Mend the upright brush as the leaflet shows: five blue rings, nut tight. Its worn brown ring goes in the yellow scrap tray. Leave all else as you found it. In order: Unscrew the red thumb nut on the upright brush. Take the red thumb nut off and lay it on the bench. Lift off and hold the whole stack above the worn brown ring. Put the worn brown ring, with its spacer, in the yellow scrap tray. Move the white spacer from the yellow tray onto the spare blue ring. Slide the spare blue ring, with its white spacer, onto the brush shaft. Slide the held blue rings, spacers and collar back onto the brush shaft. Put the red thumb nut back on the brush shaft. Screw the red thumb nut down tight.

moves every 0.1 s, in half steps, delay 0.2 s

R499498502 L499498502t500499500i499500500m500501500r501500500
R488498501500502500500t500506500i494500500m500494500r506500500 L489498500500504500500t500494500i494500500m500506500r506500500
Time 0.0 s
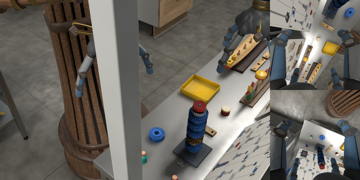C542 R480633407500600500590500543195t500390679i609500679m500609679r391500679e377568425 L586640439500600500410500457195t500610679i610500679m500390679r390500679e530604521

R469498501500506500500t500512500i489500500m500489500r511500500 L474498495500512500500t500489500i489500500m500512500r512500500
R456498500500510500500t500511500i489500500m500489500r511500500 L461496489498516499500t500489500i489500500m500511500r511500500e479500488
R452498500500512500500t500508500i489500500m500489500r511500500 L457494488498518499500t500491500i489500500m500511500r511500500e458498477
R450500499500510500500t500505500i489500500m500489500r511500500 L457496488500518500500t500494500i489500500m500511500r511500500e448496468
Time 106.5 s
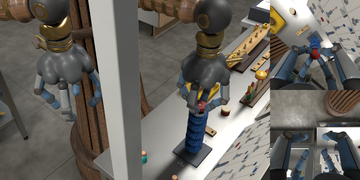C542 R452634387500600500600500504075t500453679i548500679m500547679r452500679e359574431 L541650399500600500583500444030t500526677i526500677m500476677r476500677e479583484

L502498505500494500500t500501499i501500499m500499499r499500499
L503498503500490500500t500501499i502499499m500498499r498500499
L503498503500468500500t500502499i503499499m500497499r497500499
L501498503500444500500t500502499e486474478
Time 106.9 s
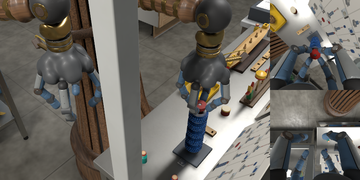C542 R452634387500600500600500504075t500453679i548500679m500547679r452500679e359574431 L541650399500600500585500447035t500529678i528501678m500474678r473500678e479583484

L501498503500422500500t500501500
L501498503500408500500t500499500i500500501e479460473
L501498503500404500500t500500501i500500501m500498501r499500501
L499498502500404500500t500501501i501500501m500497501r498500501e483458475
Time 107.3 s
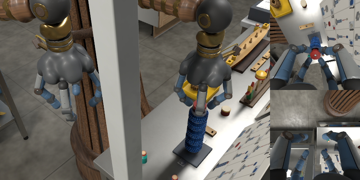C542 R452634387500600500600500504075t500453679i548500679m500547679r452500679e359575431 L541650399500600501599500485040t500531677i531500677m500471677r470500677e476579481

L501498503500404500500t500502501i502500501m500496501r497500501
L501498503500404500500t500503501i503500501m500497501e485460474
L503498503501404498500m500498501
L501498503501404498500e491460476
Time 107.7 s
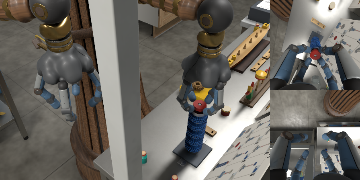C542 R452634387500600500600500504075t500453679i548500679m500547679r452500679e359574431 L541650399499600500583501556043t500531678i531500678m500468678r468500678e471570476

L501498503500404500500r499500500
L501498503500404500500m500499500e495460478
L501498503500404500500
L499498502500404500500e496464479
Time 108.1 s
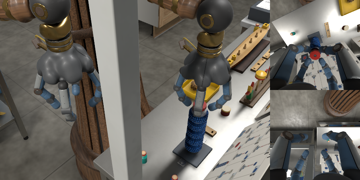C542 R452634387500600500600500504075t500453679i548500679m500547679r452500679e359574431 L541650399499600500522501597047t500534679i533500678m500467679r467500678e468561471

L500498504500404500500
L501496503500404500500
L501498503500404500500e503466479
L501500503500404500500
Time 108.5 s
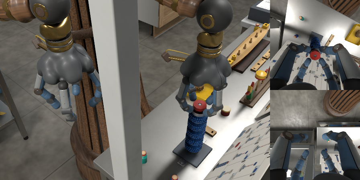C542 R452634387500600500600500504075t500453679i548500679m500547679r452500679e359575431 L541650399500600499450500587048t500534679i534500678m500466679r466500678e466553467

L501498503500404500500
L501498503500404500500e505470483
L501498503500404500500
L501496503500404500500
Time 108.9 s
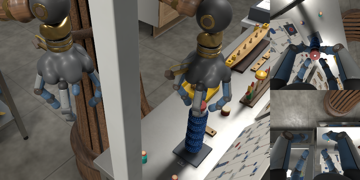C542 R452634387500600500600500504075t500453679i548500679m500547679r452500679e359575431 L541651399500600499404500529048t500534679i534500678m500466679r466500678e466547464

L500498504500406500500e506476487
L501498503500408500500
L501498503500410500500
L501498503500408500500e510480487
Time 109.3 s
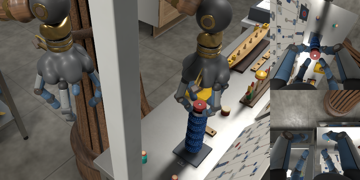C542 R452634387500600500600500504075t500453679i548500679m500547679r452500679e359575431 L541650399500600500410500457048t500534679i534500678m500466679r466500678e466540461

L501498503500408500500
L501498503501410498500e510482487
L500498504500438500500
L501498503500474500500
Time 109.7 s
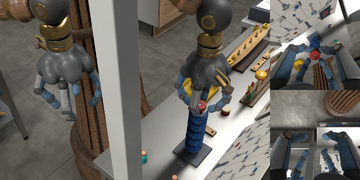C542 R452634387500600500600500504075t500453679i548500679m500547679r452500679e359574431 L541650399500600500460500408048t500534679i534500678m500466679r466500678e467536459

hold
hold
L502498505498504499500t500499500
L502498505497506501500t500494500i494500500m500506500r506500500
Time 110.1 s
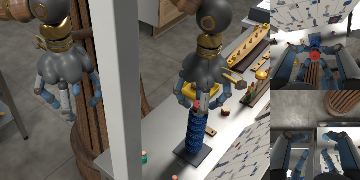C542 R452634387500600500600500504075t500453679i548500679m500547679r452500679e359575431 L541651399500600501488501401048t500534679i534500678m500466679r466500678e468534458

L501498503499506502500t500489500i489500500m500511500r511500500
L501498503500506500500t500498499i496500499m500504499r504500499
L501498503500506500500t500489494i483500491m500517491r517500491
L501500503500510500500t500478486i468500479m500532479r531500479
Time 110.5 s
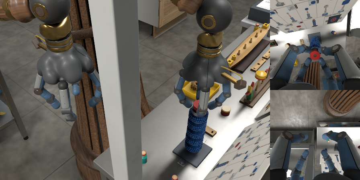C542 R452634387500600500600500504075t500453679i548500679m500547679r452500679e359575431 L541650399500600500484500401036t500527679i528500679m500471679r472500679e468534458

L501498503500530500500t500470481i459500470m500541471r541499471
L501496503500554500500t500472482i460500472m500540472
L501494503500576500500t500473483m500539473r538500473e503514503
L501494503499588502500m499539473r538501474
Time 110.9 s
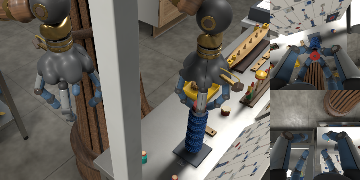C542 R453634387500600500600500504075t500453679i548500679m500547679r452500679e359575431 L541651399500600500472500404032t500525677i526500677m500473677r474500677e467535458

L503494503499594502500m498539473
L503494503498596499500e501522507
L501494503498596499500
L501494503500596500500
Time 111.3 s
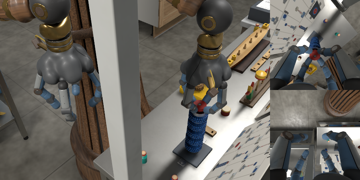C542 R452634387500600500600500504075t500453679i548500679m500547679r452500679e359574431 L541651399500600500420500440032t500525677i526501677m501474677r475499676e467539460

L502494501500598500500e506526505
L502494501500598500500
L502494501500596500500i461498473r538502474
L502494501500596500500e508526508
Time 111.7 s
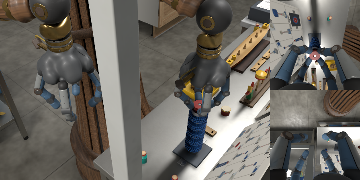C542 R452634387500600500600500504075t500453679i548500679m500547679r452500679e359575431 L541651399500600500401500511032t500525677i526501677m501474677r475499676e466545463

L502494501500598500500
L502496501500598500500
L502494501500596500500e509530510
L501494503499596502500
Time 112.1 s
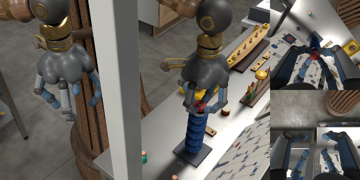C542 R452634387500600500600500504075t500453679i548500679m500547679r452500679e359575431 L541651399500600501435500576032t500525677i526501677m501474677r475500677e466552466

L501496503499598502500e511532514
L500494500500598500500
L499494502500596500500e513534515
L499496502498596499500m497538473r537503474
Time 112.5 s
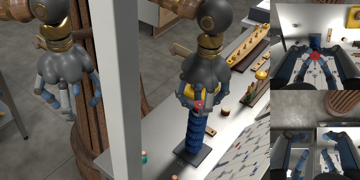C542 R453634387500600500600500504075t500453679i548500679m500547679r452500679e359575431 L541651399500600501504499600032t500525677i526501677m501474677r475500676e467559470

L499496502498598499500e515534515
L501494503500598500500
L501494503500596500500e520534513
L501494503499596502500
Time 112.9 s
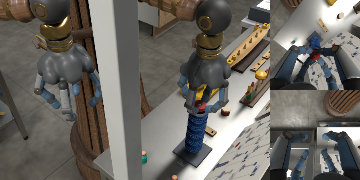C542 R453634387500600500600500504075t500453679i548500679m500547679r452500679e359574431 L541651399501600500578499563032t500525677i526500677m500474677r474500677e471570476

L499496502499596502500e524536515
L499496502500596500500
L499494502500598500500e528534517
L501494503499592502500
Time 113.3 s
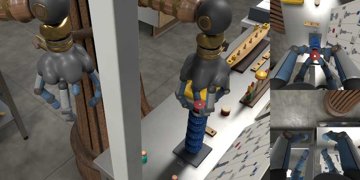C542 R453634387500600500600500504075t500453679i548500679m500547679r452500679e359575431 L541651399501600501600499494032t500525677i526500677m500474677r475500676e475579481

L501496503499558502500
L501494503497522501500e505500498
hold
L499496502500498500500
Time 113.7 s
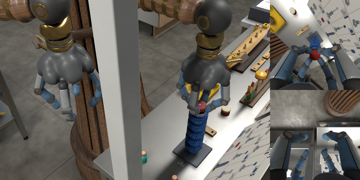C542 R453634387500600500600500504075t500453679i548500679m500547679r452500679e359575431 L541651399501600501582500443032t500525677i526500677m500474677r475500676e479584484

hold
hold
L501494503500496500500t500478487i467498479m498532480r531502481
L501494503500494500500t500491496i486499494m499513494r513501494
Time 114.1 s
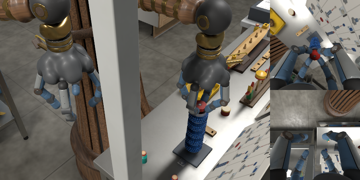C542 R452634387500600500600500504075t500453679i548500679m500547679r452500679e359575431 L541651399501600500581500442032t500525677i526500677m501474677r475500676e479583483

L501496503499494502500t500501500i500499500m499500500r500501500
L500496504497494501500t500501500i501500500m499499500r499500500
L500496504498494499500t500501499i501500499m499499499r499500499
L501498503500490500500t500501499i501500499m500499499r499500499
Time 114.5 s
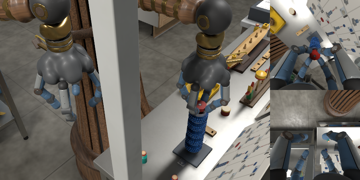C542 R452634387500600500600500504075t500453679i548500679m500547679r452500679e359575431 L541651399500600500583500444034t500526677i528501678m501473677r474500677e479583483

L501498503500468500500t500503499i502500499m500497499r497500499
L501498503500444500500i502499499m500497500e487476481
L500498504500422500500i502499501r497500501
L500498504500408500500t500503501i503500501m500497501r496500501e481460474
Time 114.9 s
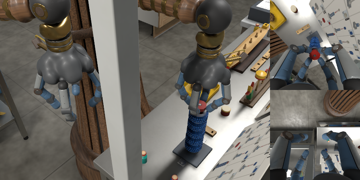C542 R452634387500600500600500504075t500453679i548500679m500547679r452500679e359575431 L541651399500600500589499455039t500529677i530501677m501471677r472500676e478582483

L503498503500404500500t500503502i503500502m500497502r496500502
L501498503500402500500t500503502i503500501m499497502e483456470
L503498503500402500500t500502501r498500501
L501496503500402500500m500499500e488458473
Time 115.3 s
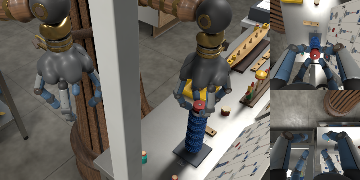C542 R452634387500600500600500504075t500453679i548500679m500547679r452500679e359574431 L541651399500600500598500520046t500533678i533500678m501467677r467500677e473574478

L500498504503402499500i501500500m500499500
L500498504503402499500e492458474
L503498503500402500500
L501498503500402500500e495460476
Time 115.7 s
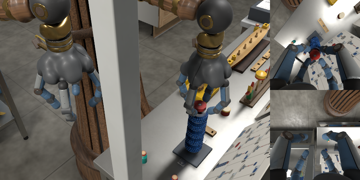C542 R452634387500600500600500504075t500453679i548500679m500547679r452500679e359574431 L541651399500600500556500583050t500535679i535500679m500465678r466500678e469565473

L501498503500404500500
L501496503500404500500
L500498504500402500500e500466480
L500498504500402500500
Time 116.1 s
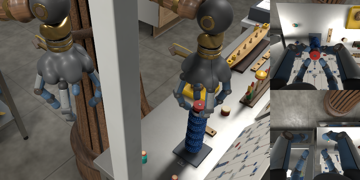C542 R452634387500600500600500504075t500453679i548500679m500547679r452500679e359575431 L541651399499600500484500599050t500535679i535500679m500465679r465500678e467557469

L501496503501402498500e502466481
L503498503501402498500
L501498503500402500500e505470483
L501498503500402500500
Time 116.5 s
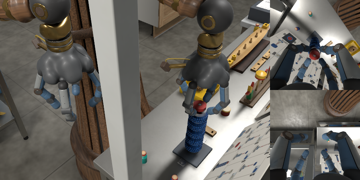C542 R452634387500600500600500504075t500453679i548500679m500547679r452500679e359575431 L541651399500600500420500561050t500535679i535500679m500465679r465500678e466549465

L500498504500404500500e504474486
L500498504500406500500
L501498503500408500500e509476484
L501498503498408499500
